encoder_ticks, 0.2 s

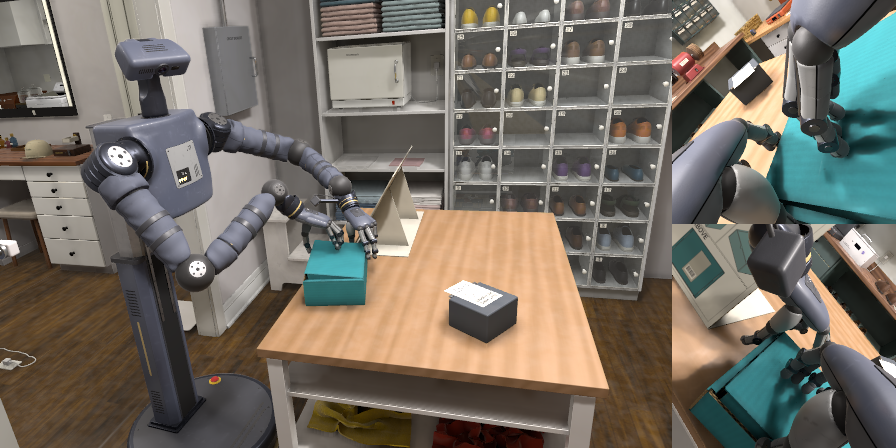R joints 37 5 -58 106 12 -84 35, 480 94 936, 8 3 -100, 86 50 9, 68, tips 17 8 125, 21 90 125, 4 93 125, -12 87 122, -27 86 110. L joints 55 51 -75 97 62 -32 9, 579 157 897, 13 -16 -98, -76 62 -20, 96, tips 15 18 119, 23 -98 126, 6 -106 125, -10 -40 66, -22 -39 60. Torso joints 749. Base. Camera 1027 -1155 1523, -35 87 -36, 94 34 -7
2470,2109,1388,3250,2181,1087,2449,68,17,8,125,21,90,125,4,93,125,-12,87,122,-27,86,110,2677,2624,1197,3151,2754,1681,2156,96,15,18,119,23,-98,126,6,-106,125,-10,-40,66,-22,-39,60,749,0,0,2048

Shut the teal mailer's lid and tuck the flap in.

2489,2088,1407,3206,2245,1045,2426,54,16,17,125,21,81,125,4,87,125,-12,84,122,-28,86,109,2678,2622,1196,3148,2756,1680,2153,90,15,16,120,23,-93,127,6,-106,125,-10,-40,66,-21,-39,60,749,0,0,2048
